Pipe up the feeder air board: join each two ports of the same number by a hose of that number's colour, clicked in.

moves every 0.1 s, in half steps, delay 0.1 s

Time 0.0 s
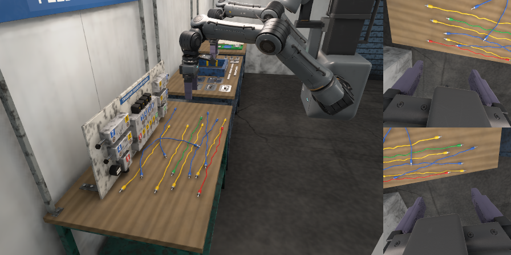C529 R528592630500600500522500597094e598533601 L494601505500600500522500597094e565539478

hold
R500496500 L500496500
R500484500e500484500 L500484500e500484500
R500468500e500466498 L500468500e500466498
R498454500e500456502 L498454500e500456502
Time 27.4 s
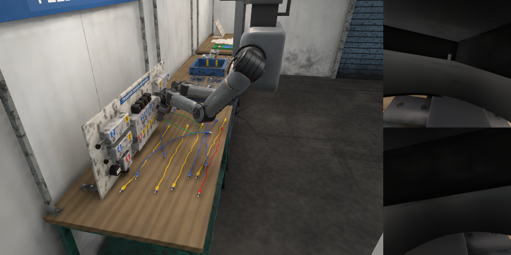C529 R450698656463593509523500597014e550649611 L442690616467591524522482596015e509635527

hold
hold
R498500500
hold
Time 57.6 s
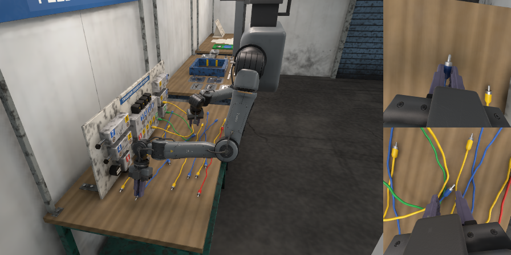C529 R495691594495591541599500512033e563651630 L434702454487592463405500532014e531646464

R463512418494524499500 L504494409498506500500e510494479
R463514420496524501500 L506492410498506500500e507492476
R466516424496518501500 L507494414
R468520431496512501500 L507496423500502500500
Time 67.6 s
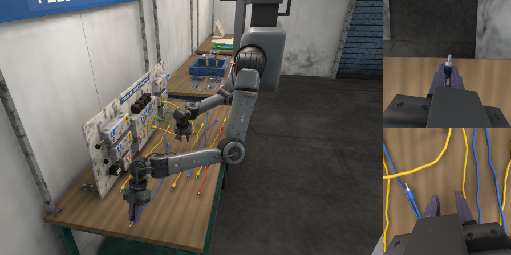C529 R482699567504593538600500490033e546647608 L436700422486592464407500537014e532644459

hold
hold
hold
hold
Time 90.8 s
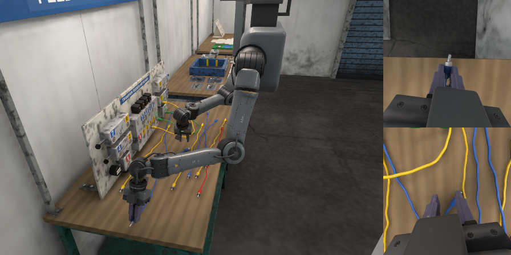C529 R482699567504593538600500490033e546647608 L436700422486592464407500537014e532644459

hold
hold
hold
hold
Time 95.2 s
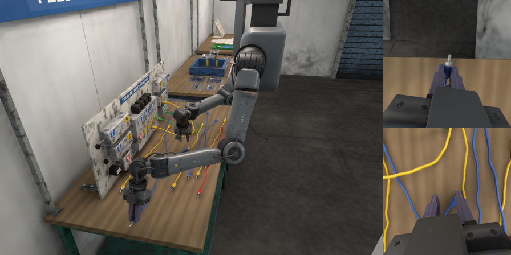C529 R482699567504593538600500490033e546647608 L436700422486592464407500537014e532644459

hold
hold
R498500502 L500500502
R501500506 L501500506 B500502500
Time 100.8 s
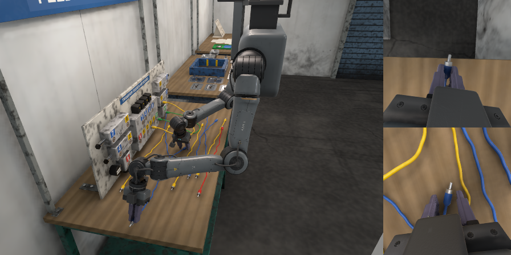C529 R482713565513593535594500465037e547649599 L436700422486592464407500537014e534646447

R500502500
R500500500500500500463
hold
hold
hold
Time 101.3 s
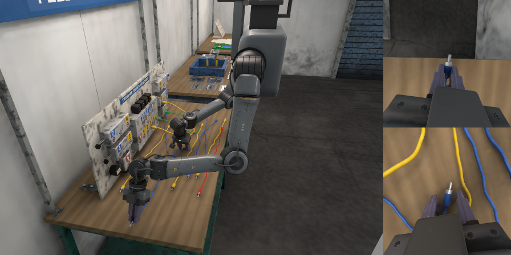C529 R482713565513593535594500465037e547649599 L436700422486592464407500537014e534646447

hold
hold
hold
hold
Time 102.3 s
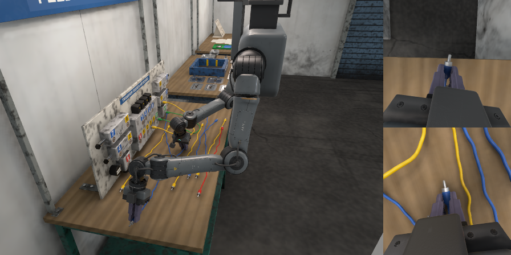C529 R482711566513593535594500465014e547646599 L436698422486592464407500537014e534643447

R500450500e500460502 L500450500e500460502
R500452500e502460502 L500452500e500462502
R500458500e500460500 L500458500e500460500
R500462500e500460500 L500462500e500460500
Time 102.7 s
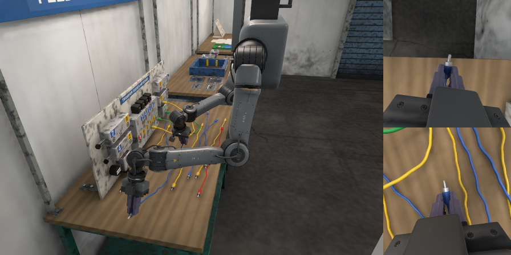C529 R482700565513593535594500465014e547637600 L436687422486592464407500537014e534634447

R500462500e500460500 L500462500e500460500
R500460500e500460500 L500462500e500460500
R500462500e500460500 L498464500e500460500
R500474500e500460498 L500472500e500458498
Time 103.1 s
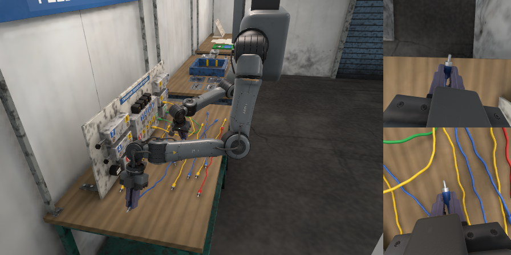C529 R482691565513593535594500465014e547628600 L436678422486592464407500537014e534625447

R500490500e500476498 L500488500
hold
hold
hold
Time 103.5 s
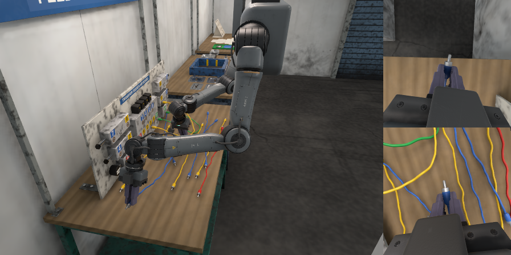C529 R482690565513593535594500465014e547625599 L436676422486592464407500537014e534622447

hold
hold
R498476500 L499486506
R495452503500498500500 L499474513
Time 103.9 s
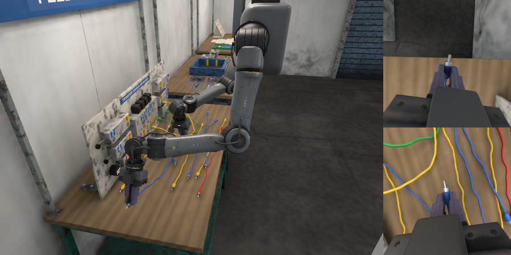C529 R482689565514593535594500465014e547625600 L436676422486592464407500537014e534622447

R493440514500486500500 L499466525
R493438522500476500500 L502464536500502500500
R496448528500468500500 L506470544500506500500
R496460528502464500500 L506478544500510500500
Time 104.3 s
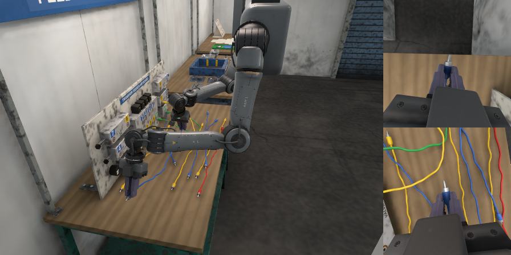C529 R481675569507593536598500481014e549626605 L436668430485592464408500539014e535623449

R496468528502464500500 L506482546500512498500
R495470532500464500500 L503482549500514500500
R496474538500464500500 L504482556502516500500
R497474542500464500500 L508484564502518500500
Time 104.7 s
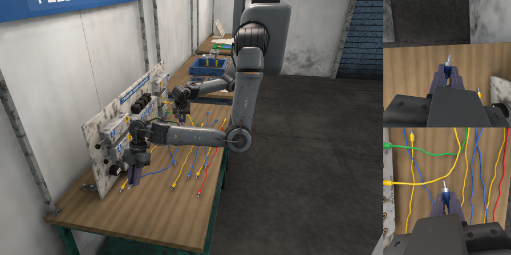C529 R480669575498593537600500505014e552626612 L437664439482592465412500547014e537624451

R496476546500464500500 L510486574500522500500
R495476552500464500500 L510486580500524500500
R497478558500464500500e541502528 L512488590500524500500
R497482562500464500500e544502525 L513488597500522500500
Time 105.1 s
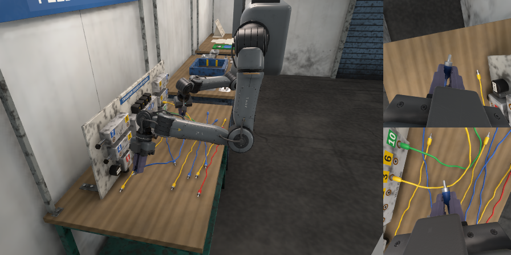C529 R479663588486593535593500536014e560626619 L440661459475592470422500563014e539625453

R500484564502466500500e546500525 L514490601500522498500
R500486566502468500500 L515490603502522498500
R498488566500470500500 L515492603502520500500
R500490566500472500500 L515496603502518500500
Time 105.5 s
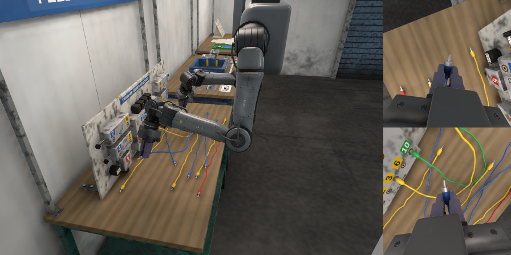C529 R479660600479593531583500555014e570626623 L443659478472592473432500573014e537625454

R500492564500474500500 L515496603500518500500
R500494564500474500500 L515496603500518500500
R500496564500472500500 L517496603502518500500
R500496564500474502500 L517498605502518498500e472504539
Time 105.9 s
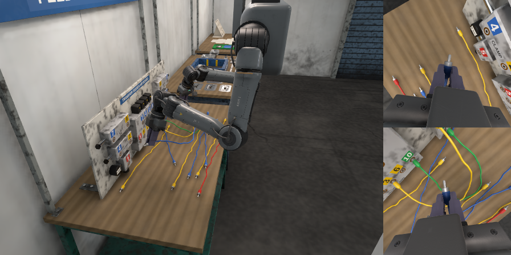C529 R479659616473593525568500573014e579627619 L447658504468592478444500583014e531625458

R500498564500474502500 L515500605500518498500e469504544
R498498564502474500500 L513500606502518500500
R500500564502472500500 L515500603502518500500
R498500564502472500500 L515500605500518500500
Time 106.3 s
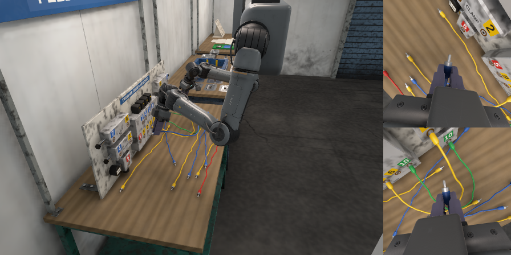C529 R479658630468593519552500586014e581629607 L450658527466592483456500590014e523625467

R498502564500472500500 L515502605500518500500
R496500566500474500500 L513502604502520500500
R498504564502474500500 L511504604502524500500
R496506566502476500500 L509506607502526500500
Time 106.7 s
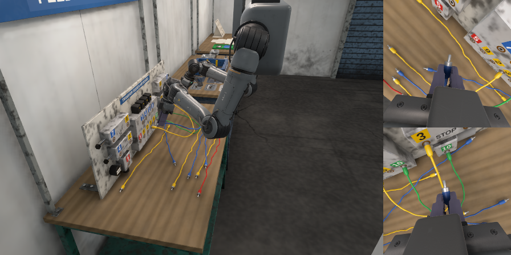C529 R478659644464593512533501594014e568629592 L453659550463592488471501596014e516624479

R492506565502482500500 L507506607502530500500
R487508560500488500500 L505508603502534498500
R488510556500492498500 L501510590500536498500
R486512548 L496512575500536500500
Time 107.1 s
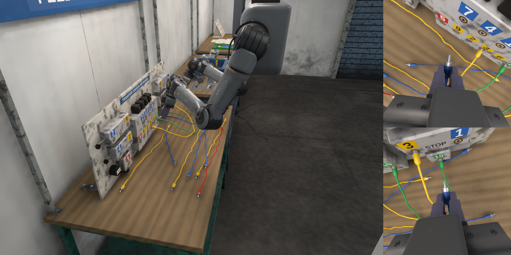C529 R476661656463593508523501597014e554627594 L454661570463593496491501600014e511620492

R480516541502500500500 L489514562502536500500
R475522536 L483518555502534500500
R460532531 L468522548502526500500
R449540528 L453524539502516500500e462468533
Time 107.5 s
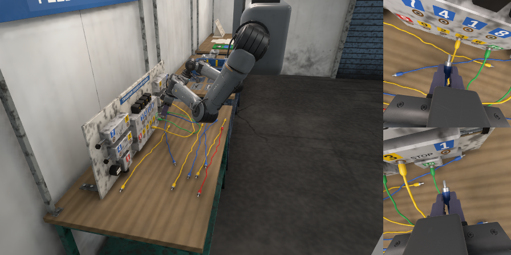C529 R471665665464593508522500597014e555627606 L451664583463593506517500598014e506616499

R453538521 L454518524500508500500
R465528510 L466508512
R482516502 L484504503
hold
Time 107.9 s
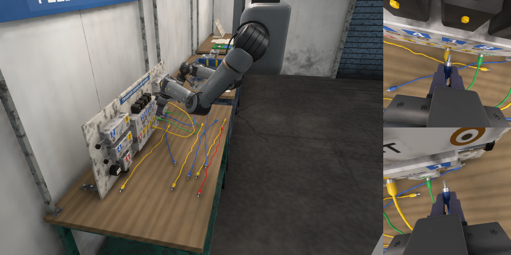C529 R463673669464593509522500597014e554626615 L443668588464593508522500597014e501612504

hold
hold
hold
hold
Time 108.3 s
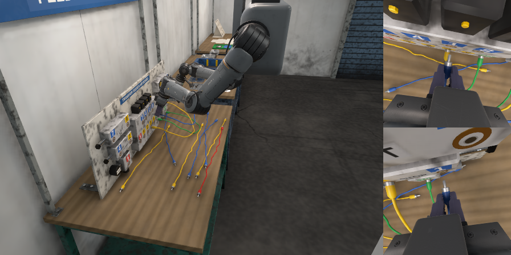C529 R462673669463593509523500597014e554626615 L443668588463593508522500597014e501612504

hold
hold
R492500502501500504500 L492500502
R486500503501500506500e505498511 L484502503
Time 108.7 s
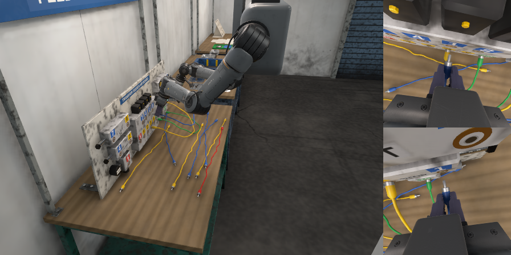C529 R462673669463592509523500597014e555626615 L443668588463593508522500597014e500611504

R484498503501500506500e501498514 L483500506
R486498503 L487500505
R486500503 L488500503
R484500503 L484498502
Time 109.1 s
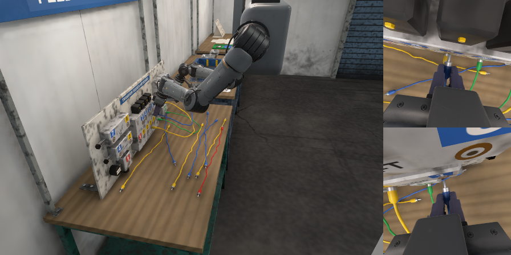C529 R459673670460591509523500597014e554625618 L439668589463593508522500597014e499610506

R478496503 L478496503
R474492504500500502500 L474494504502500502500
R468490503501498506500 L466492503503498505500
R462488502502498508500 L460488503
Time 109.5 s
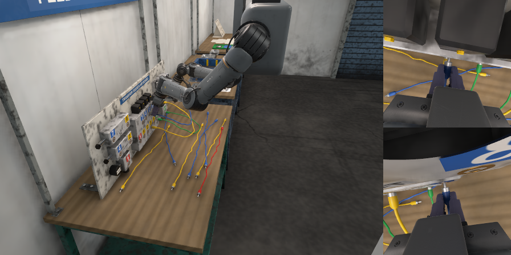C529 R456673671460591510523500597014e552624620 L437668590464593508522500597014e497608507

R458484503 L456486504
R451482503500498510500 L448484504504496507500
R453480502 L448484504
R459480501
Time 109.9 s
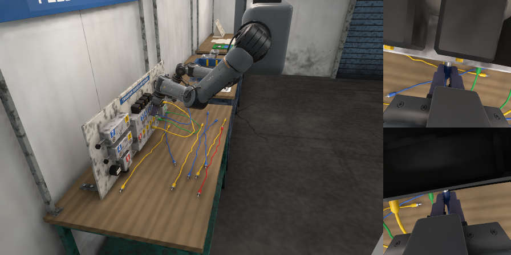C529 R455673671460591509523500597014e550623621 L436668590465593508522500598014e496606509

hold
hold
hold
R467484501502498508500 L466488502502498508500
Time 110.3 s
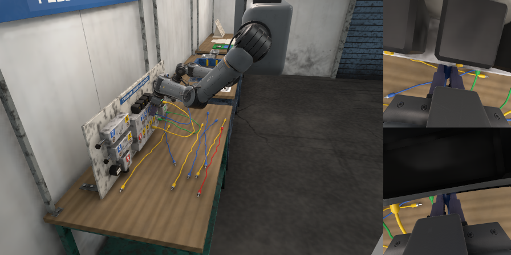C529 R455673671460591509523500597014e550623621 L435668590465593509522499598014e496606509

R480488500501498504500 L478492501502500508500
R490494500498500502500 L488496501501500506500
R500496498498500502500 L498498500498500502500
R502498498 L502500500
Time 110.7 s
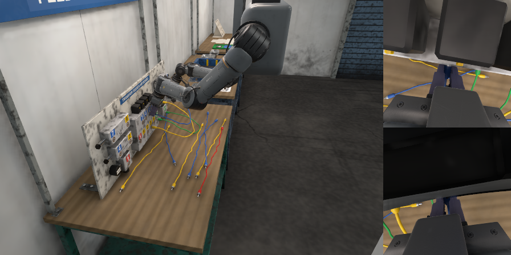C529 R455673671461591509523500597014e551624620 L435668590464593509522500597014e497608508

R503498497500498502512 L503500497500500502512
hold
R502498498 L502500500
R502498498500500500500
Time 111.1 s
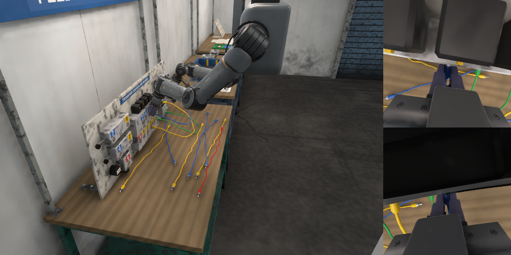C529 R455673671460591509523500597025e552624620 L435668590464593509523499597016e498608507

hold
hold
hold
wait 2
R510488498 L513480495
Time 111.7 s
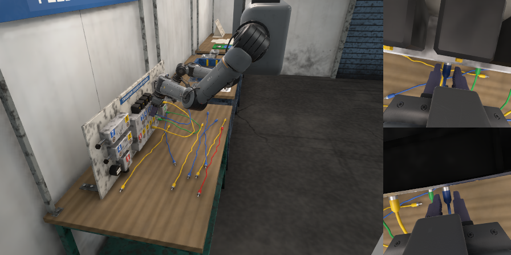C529 R455673671460591509523500597026e552624620 L436668590464593509523500597026e498608507

R521474495500500498500 L528460486
R537468490499500496500 L545458463
R546466484498504492500 L552466439498496500500
R557472479496514491500 L554488418498486500500
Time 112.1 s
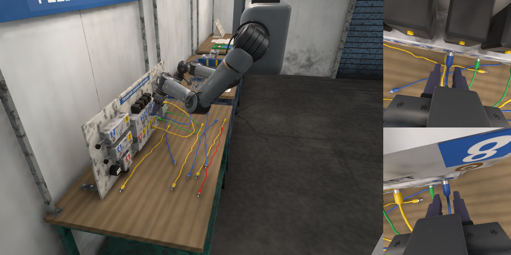C529 R461667669462592509523500597026e552626613 L443660585463593509522499598026e505616499

R560482476495522489500 L545506408500478500500
R556496475495530489500 L535516410500472498500
R548506475495534489500 L527518420500468498500
R542508478496536491500 L521516430498464500500
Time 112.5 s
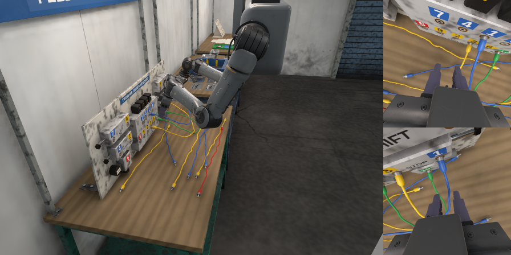C529 R474664663472595513544501590026e558628605 L453662564463593501502499600026e514623485

R538512477496538493500 L518516433498464500500
R536514476494538493500 L515516431500466500500
R536516476495536495500 L515516431500466500500
R533516472497536497500 L513514431500464500500
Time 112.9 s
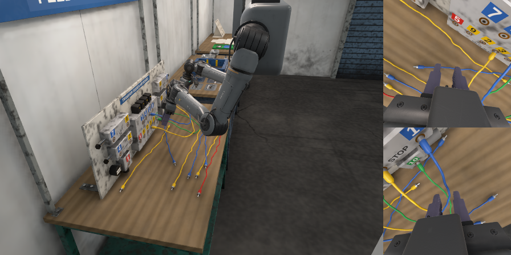C529 R482667659480597516565501576026e568629605 L456665550463593492478500598026e518625475

R535516474497538497500 L513514431500464500500
R533516474498538498500 L515514431500464500500e523504466
R531516473500538500500 L515516431498464500500
R531516475502536502500 L513516431498464500500
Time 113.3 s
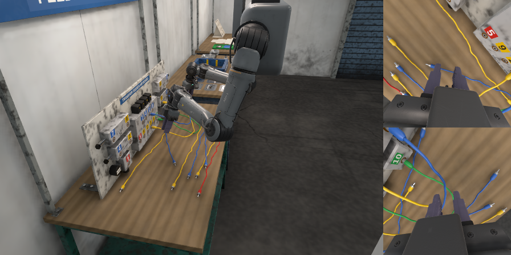C529 R489670653487597519584501554026e579629607 L459668535467593483452499588026e523625467

R531514475502536502500 L513514431500466498500
R531516473502538502500 L513514431500466500500
R531516473504538501500 L513516431500464500500
R531518473506536501500 L514516433500464500500
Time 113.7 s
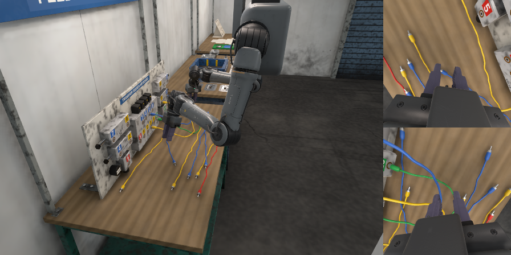C529 R497674646493597525597501525026e589627615 L462672518474593473428500570026e528625459

R531516475506536501500 L516516435500466500500
R532516477506538501500 L516516433498466500500
R533520474508538500500 L516518433498466500500
R533526474508536500500 L517524429500466500500
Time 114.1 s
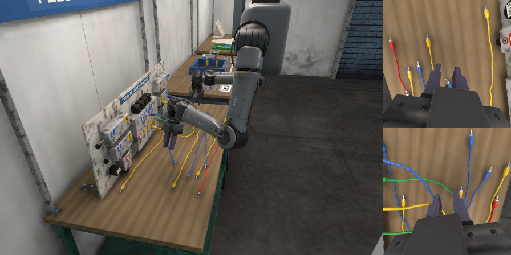C529 R504678640501595532600500497026e594623626 L466675503482593467413500548026e534624452

R535532474508534498500 L520532424500466500500
R532542477506528499500 L520546426500472500500
R521550483506520499500 L516558435500482500500
R512544491504512499500 L511558459500490500500
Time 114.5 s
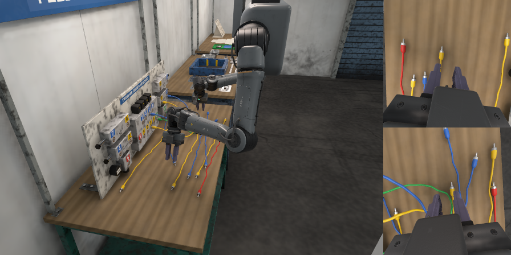C529 R510686636508593535597500477026e593621633 L469683489489593465405500530026e542623446

R505532495 L504546481
R500518500 L501526496
R500506500
hold
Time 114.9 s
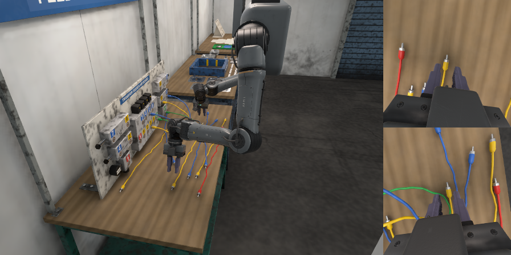C529 R511692635509593536596500474026e592621633 L471692485489593464404500528026e542622445

hold
R500500500 L500500500
R500510500e499512496 L500510500e500512502
R500526500e499528496 L500526500e500528502
R500538500e500540498 L500540500e500540502
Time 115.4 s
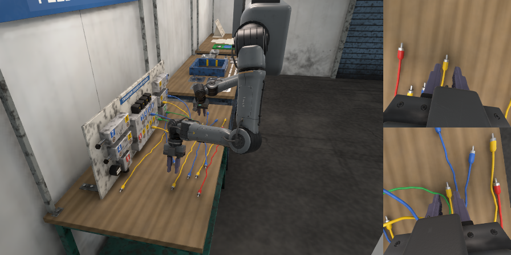C529 R511694635509593536596500474026e592624633 L470693485489593464404500528026e542625446

R500542500e498542498 L500544500e498542500
R500540500e500542500 L500538500e500542500
R500528500e500532500 L500526500e500532500
hold
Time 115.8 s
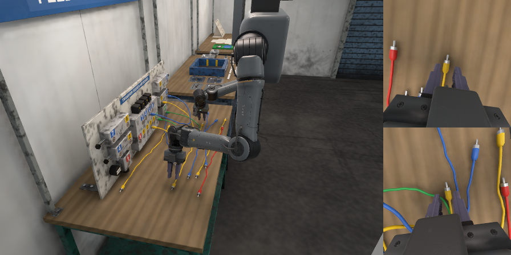C529 R511702635509593536597500474026e593632633 L470702485489593464404500528026e543634446

hold
hold
hold
hold
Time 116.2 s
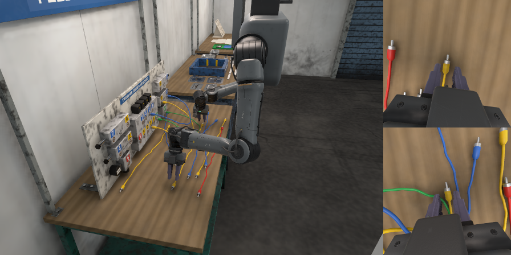C529 R511703635509593536597500474026e593632633 L470703485489593464404500528026e542634446

R501506506500500500495 L500514500500500500497
R503514514 L498530500
R503524516 L500538500500498500500
R503532514 L500540500
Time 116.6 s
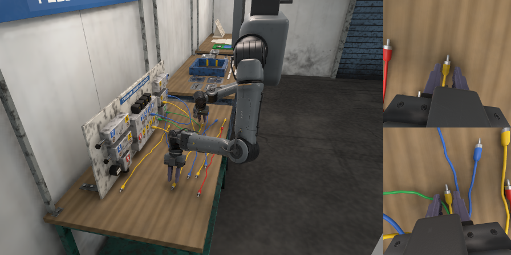C529 R512707638510593536596500474024e593632632 L470709485490593464404500527023e541634446

R502532508 L500534500
R501528504 L498524502
R500522500 L500512502
R500516500 L502504500500500500477
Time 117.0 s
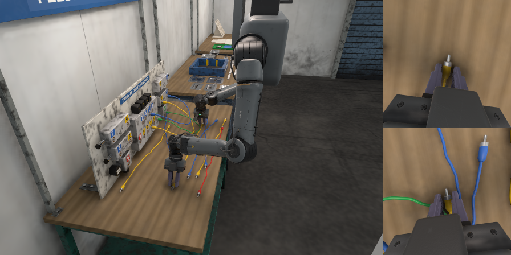C529 R512712639510593536596500474021e592633632 L470713485490593464404500527023e540634447

R500510498
R499502494
R498500490 L498500500
R497500486
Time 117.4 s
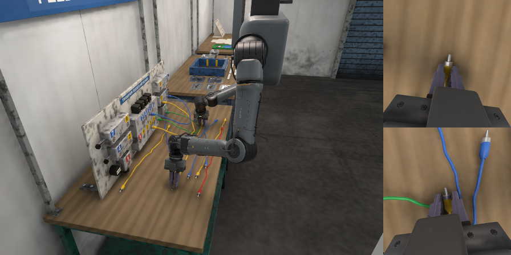C529 R512713637509593536596500474021e591633632 L470713485490593464404500527014e540634447

R497500486
R496500491
R497500497
hold
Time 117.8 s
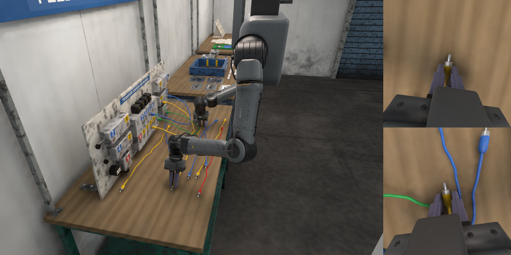C529 R511713635510593536596500474021e590633632 L470713485490593464404500527014e540634447

R500502498500500500479
hold
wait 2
R498500500
hold
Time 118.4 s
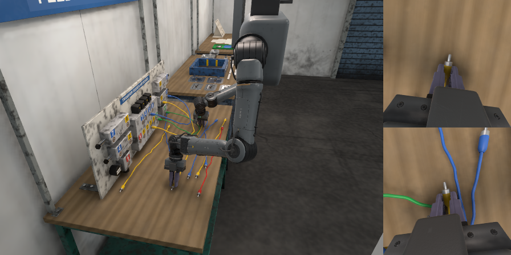C529 R511713635510593536597500474014e590633632 L470713485490593464404500527014e540634447

hold
hold
R505478497 L508478500
R511454493502500498500 L516454500
R520432489507500496500 L531436501
